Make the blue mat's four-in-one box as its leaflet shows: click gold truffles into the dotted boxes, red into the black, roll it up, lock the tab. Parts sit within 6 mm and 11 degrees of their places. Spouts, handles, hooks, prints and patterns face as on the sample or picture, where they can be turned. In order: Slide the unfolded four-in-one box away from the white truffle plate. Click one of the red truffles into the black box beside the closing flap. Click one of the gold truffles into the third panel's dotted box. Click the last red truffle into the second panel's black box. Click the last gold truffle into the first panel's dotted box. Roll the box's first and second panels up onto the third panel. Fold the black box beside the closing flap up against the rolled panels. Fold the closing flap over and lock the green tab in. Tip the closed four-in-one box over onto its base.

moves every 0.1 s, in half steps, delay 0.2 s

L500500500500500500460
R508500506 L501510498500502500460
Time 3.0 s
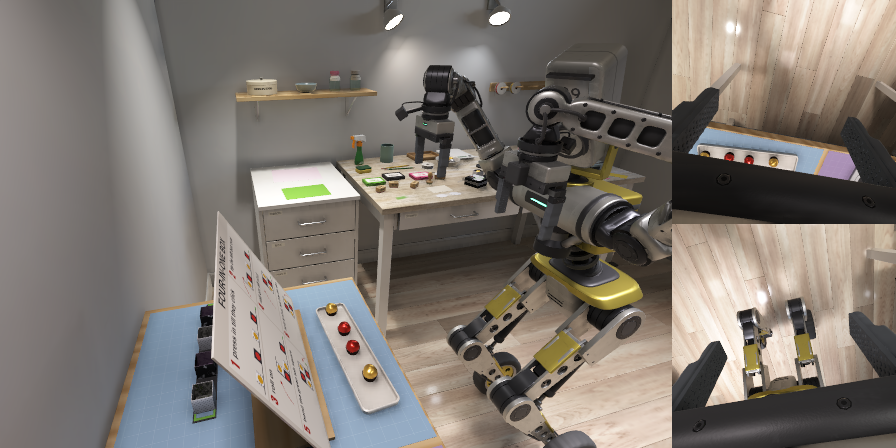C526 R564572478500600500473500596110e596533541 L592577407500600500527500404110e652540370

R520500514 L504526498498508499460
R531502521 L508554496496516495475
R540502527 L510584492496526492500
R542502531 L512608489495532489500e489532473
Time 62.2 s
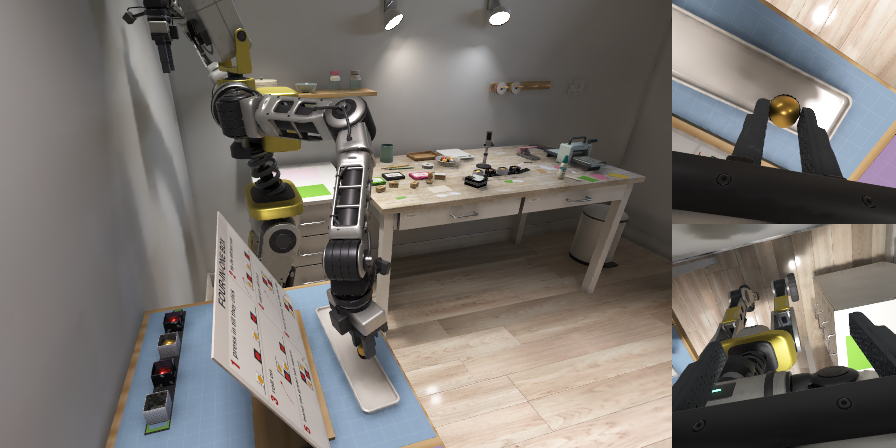C526 R376516550500600500472500596110e378486618 L515625378519597514556501417027e510531430

L418406535518498481500
L416408528507500490500
L413410519494500501500
L409410511482500512500e517478534
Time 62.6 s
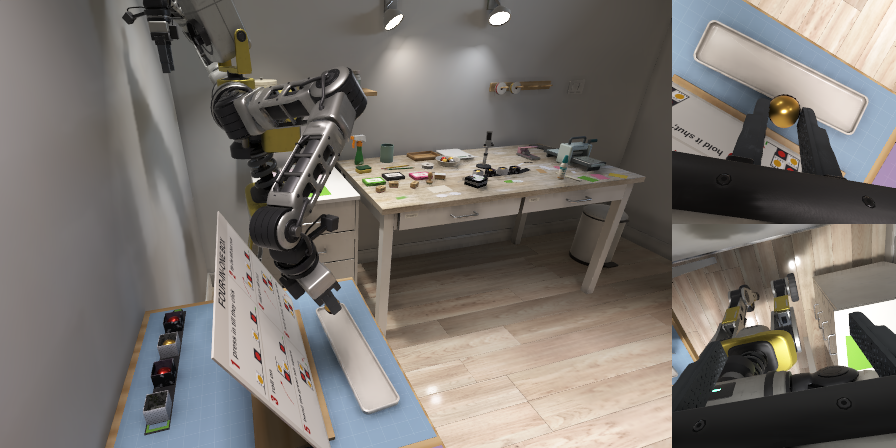C526 R375516550500600500472500596110e378486618 L498605386536588531557506418027e504519425

L407410507472500522500
L406410504467500526500
L406410501466500527500
L404410500466500527500
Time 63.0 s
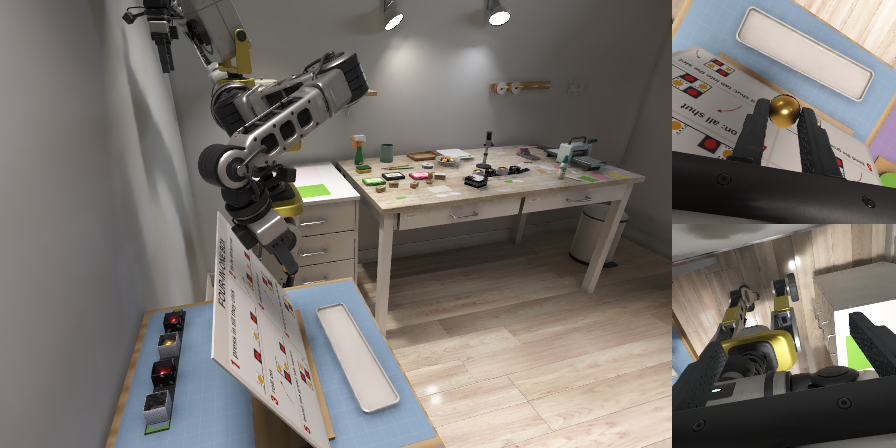C526 R375516550500600500472500596110e378486618 L479586389531593520556499417027e507513431

L400420500467500528500
L392438499475502529500e497514483
L386476495491502530500
L385526489508502530500
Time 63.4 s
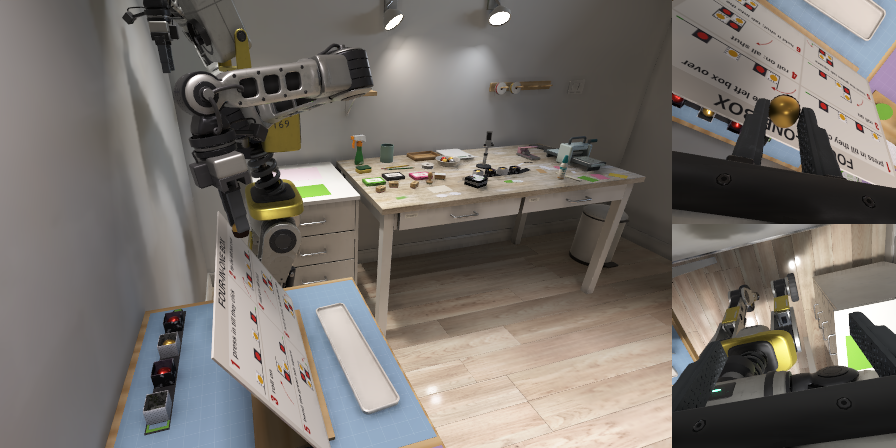C526 R375517550500600500472500596110e378486618 L459567389513599495556489418027e509512436

L394566481519502526500
L407586473520502517500
L431596463514502508500
L459604451510500497500
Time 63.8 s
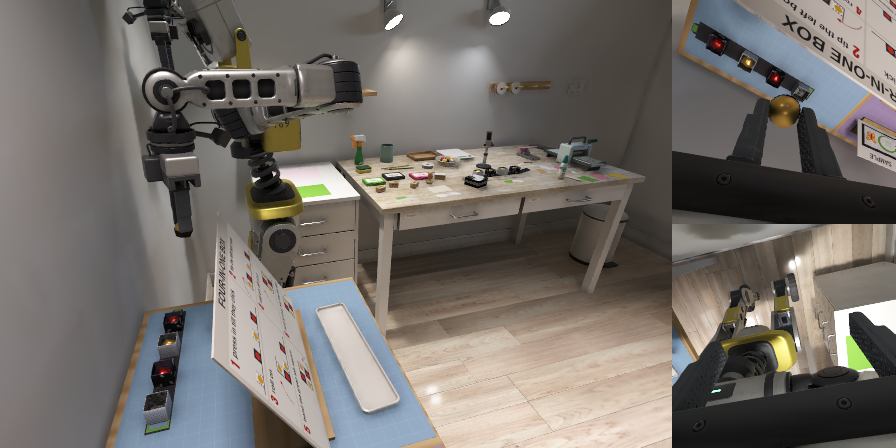C526 R375517550500600500472500596110e378486618 L435570387492600497556502417027e503517423

L482610443505500489500
L493614438503500485500
L499614436502500484500
L500612434500500483500
